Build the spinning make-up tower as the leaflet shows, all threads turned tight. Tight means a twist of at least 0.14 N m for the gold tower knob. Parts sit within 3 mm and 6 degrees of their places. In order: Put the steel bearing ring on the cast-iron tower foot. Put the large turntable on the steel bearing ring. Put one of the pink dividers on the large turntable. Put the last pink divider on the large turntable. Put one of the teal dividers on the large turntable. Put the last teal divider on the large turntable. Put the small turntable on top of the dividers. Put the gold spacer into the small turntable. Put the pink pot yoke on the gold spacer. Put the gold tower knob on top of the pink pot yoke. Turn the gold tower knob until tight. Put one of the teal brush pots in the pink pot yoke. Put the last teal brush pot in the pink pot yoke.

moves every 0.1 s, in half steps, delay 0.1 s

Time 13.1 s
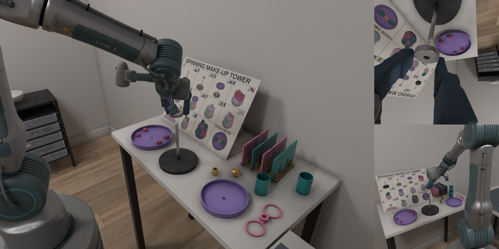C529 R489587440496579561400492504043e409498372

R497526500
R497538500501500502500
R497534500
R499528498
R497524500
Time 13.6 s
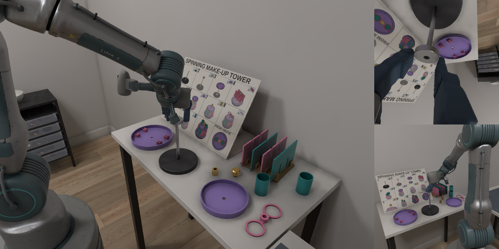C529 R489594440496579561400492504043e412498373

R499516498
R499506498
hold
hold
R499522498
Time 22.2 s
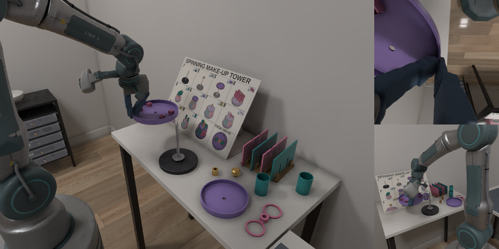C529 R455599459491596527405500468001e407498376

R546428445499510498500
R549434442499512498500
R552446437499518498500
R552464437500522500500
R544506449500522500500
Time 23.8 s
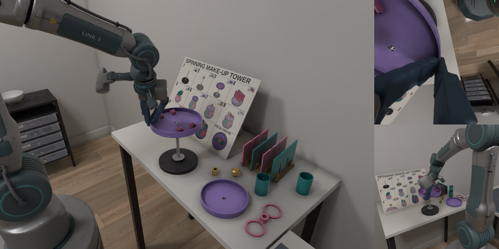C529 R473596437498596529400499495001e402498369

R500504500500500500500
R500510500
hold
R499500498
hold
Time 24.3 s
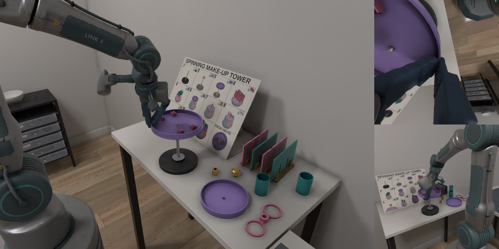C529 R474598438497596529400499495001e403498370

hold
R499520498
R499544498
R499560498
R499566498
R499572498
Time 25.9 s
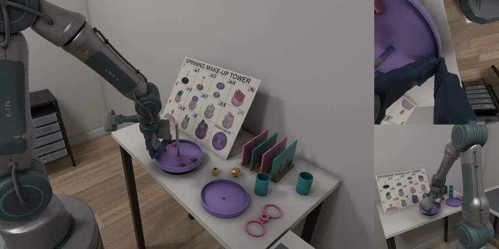C529 R473630438497596529400499495001e420500381

hold
hold
hold
R497498500
R496498501
hold
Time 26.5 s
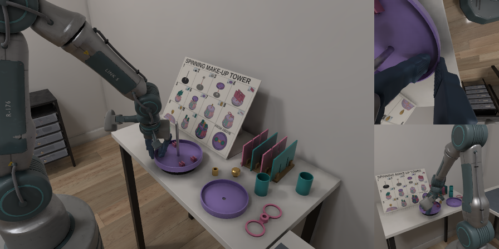C529 R473630438497596529400499495014e420500381

hold
hold
R499470498
R498446497500506500496
R500452493497522500500
R504470489493540500500
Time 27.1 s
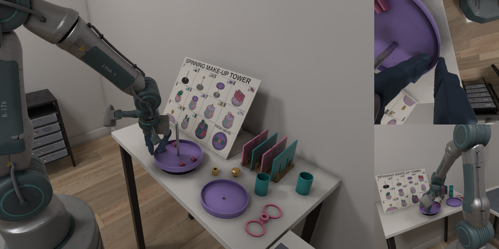C529 R473624438498596529400499497014e415499378

R509480485491548502500
R508484481491550502500
R509486478491552502500
R509488478492552503500
R510488477494554505500
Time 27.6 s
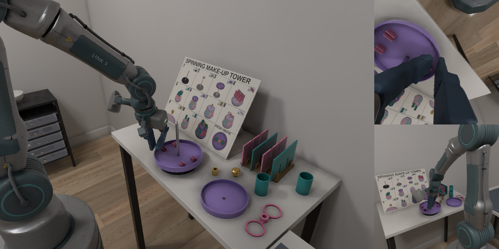C529 R475619433508598520408499540010e409498375

R510488474492558506500
R509488473492562506500
R509488473490564507500
R512488473492564509500
R516488475495566509500
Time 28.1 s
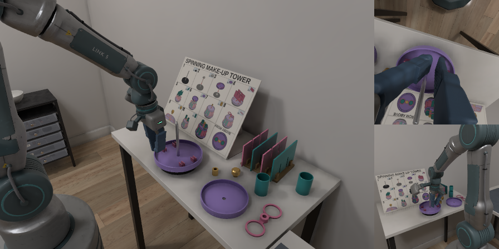C529 R478616427510599508444499583010e409498374

R520488477497568510500
R525488480497566510500
R531490484499566511500
R536488488500566510500
R542488493500566510500
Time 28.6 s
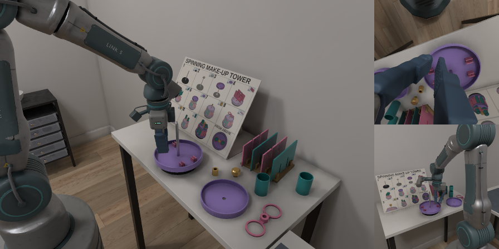C529 R485613421502600501504499600010e415499377

R549488498502566509500
R555488503505566509500
R561488504505566509500
R566488507506566508500
R573488512508564507500
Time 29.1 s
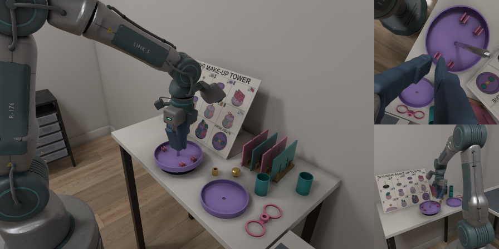C529 R499610421494600505563500578010e427502381

R579486515508564504500
R585488518508566504500
R588488523510566503500
R592488525511566501500
R592488525510566500500
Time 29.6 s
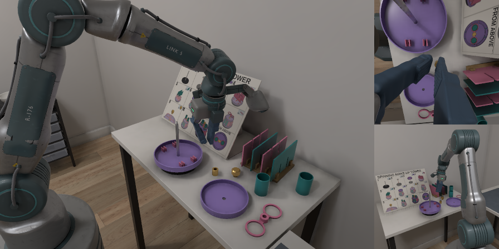C529 R522608425495598517597500525010e442507384

R591490523509566498500
R587494521510566497500
R584496521511566494500
R579500517510566493500
R569504515508564494500
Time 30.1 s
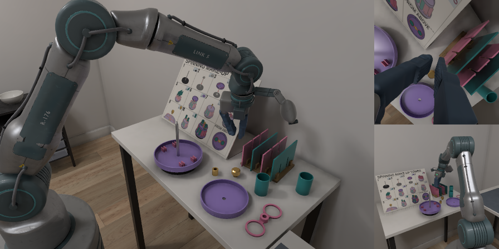C529 R547606431510596526593501463010e454514386

R547508512508552494500
R526510508505538494500
R507506502502520496500
hold
R497496500
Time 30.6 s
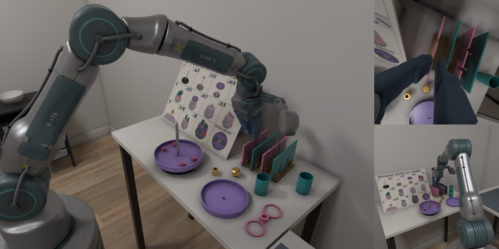C529 R559609433524594524569501428010e458517388

hold
hold
hold
R496498501
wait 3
R497518502
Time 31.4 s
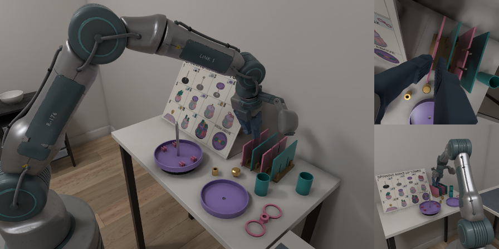C529 R559609434525594524570500428010e457517388

R496538505499502498500
R496542505
R495530504
R494524502
R494518502
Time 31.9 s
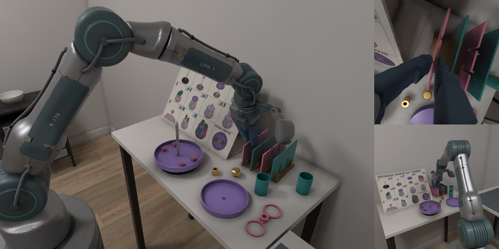C529 R558617434525594523569499428010e459518390

R497510502
hold
hold
R497496500500500500490
hold
hold
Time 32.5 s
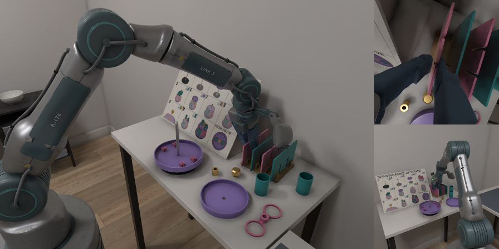C529 R558620435525594523569499428010e460519390

hold
hold
hold
R497492500
R497474500
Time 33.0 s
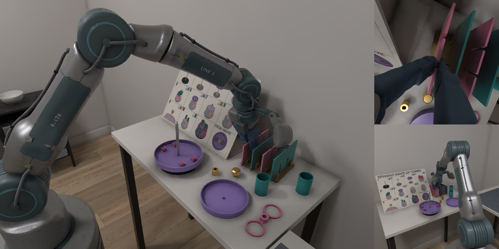C529 R558620435525594523569500428003e460519390

R497452500
R497444500
R497450500
R498470501
R498488501
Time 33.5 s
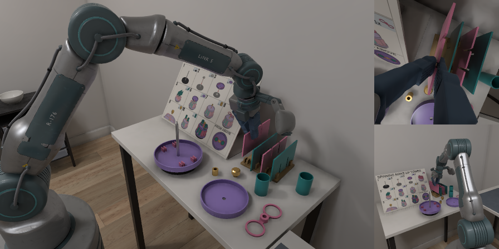C529 R558609435525594523569499428003e457516389

hold
hold
R497466500
R494432499500498500500
R488406497500496500500
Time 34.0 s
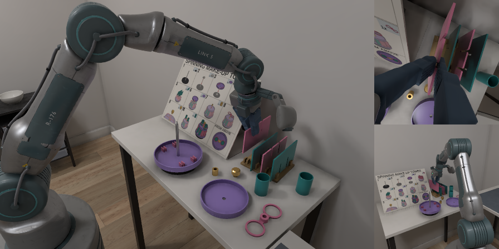C529 R558604435525594523569500428003e456516389

R481394495500496500500
R473390491500492500500
R460394488500488500500
R444406480500482500500
R428418475500478500500
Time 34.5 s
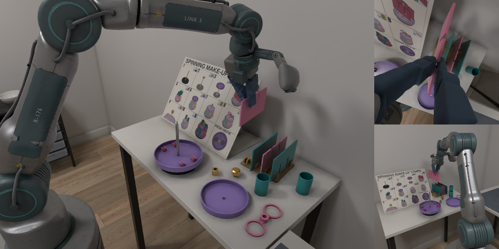C529 R551577432523594525575499433003e447510385

R413438469500474500500
R402458467500470500500
R395482465501468502500
R392500462501468502500
R392512462498466501500
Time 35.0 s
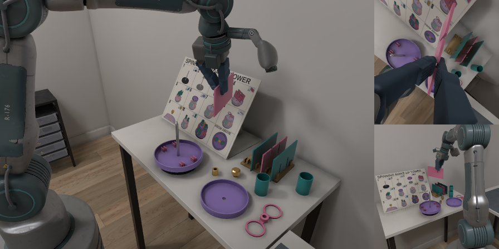C529 R526565424516594531590499456003e426501377

R393518466498464501500
R400524471498462501500
R408530475500462500500
R421534483500464500500
R431538490500464500500
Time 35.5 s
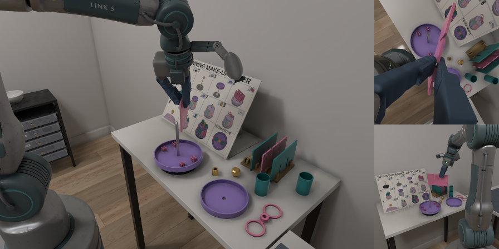C529 R499572416505594534599498489003e406498370

R449544499498462501500
R465548510500462503500
R484556522501462502500
R499562531502464499500
R510564535502464499500
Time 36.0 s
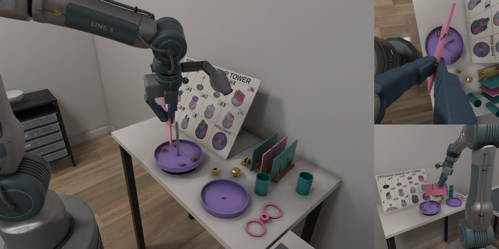C529 R490586418492594533597499525003e406498370

R512566536500464500500
R513568533500464500500
R512566529502466499500
R506554518502472499500
R502538509502480499500
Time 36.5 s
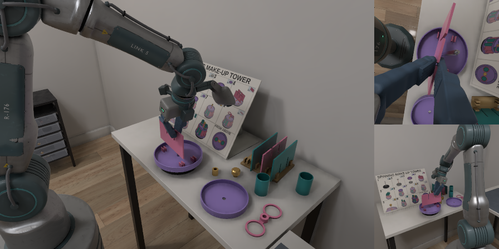C529 R493605428481594529583500556003e424501378

R500518503502488499500
R499504498
hold
hold
R497506500500504500500
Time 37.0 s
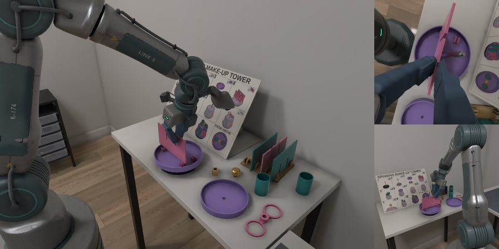C529 R494609428479594528579499562003e429502380

R498516497500508500500
R498518497
R499516498
R500516500500496500500
R500514500500494500500
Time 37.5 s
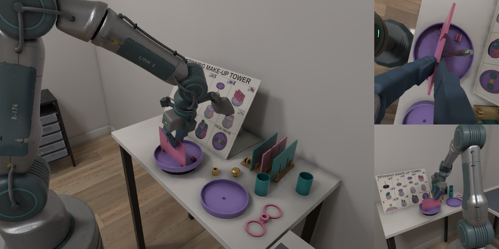C529 R494613428480594529581499559003e430502380

R500508500
R497500500
hold
hold
R497500500500498500510
R497500500500498500504
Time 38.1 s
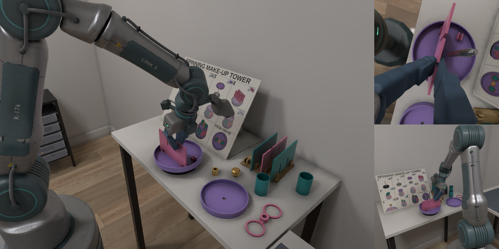C529 R494615428480594528579499561003e432503381

hold
R501500502
hold
hold
hold
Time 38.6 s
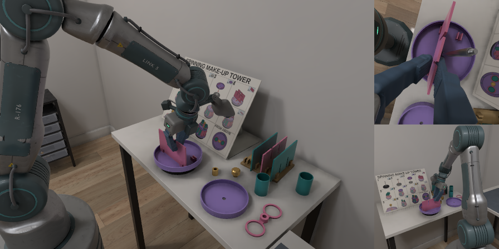C529 R494615428479594528579499562010e432503381

R497470500
R502444499499498498500
R518440497496484495500
R538454493492466493500
R565472493490450490500
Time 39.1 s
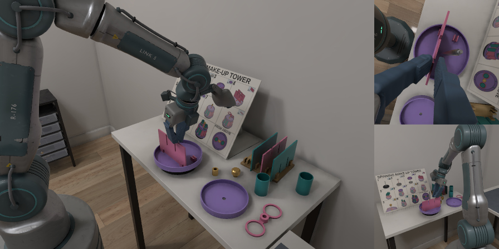C529 R496606428480594526576498566010e430502380

R584486491489442486500
R594496488491440485500
R599498487492438483500
R600500489495440481500
R601500490497440480500
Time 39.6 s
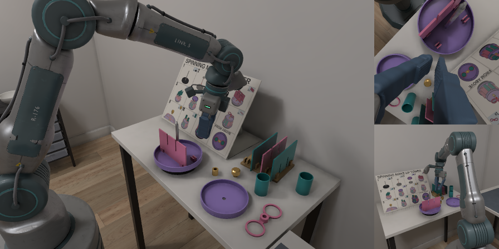C529 R519603425483598506531499595010e446510387

R601502490500440480500
R601504490501440482500
R601504490503440480500
R601506493507440480500
R594510494508440481500
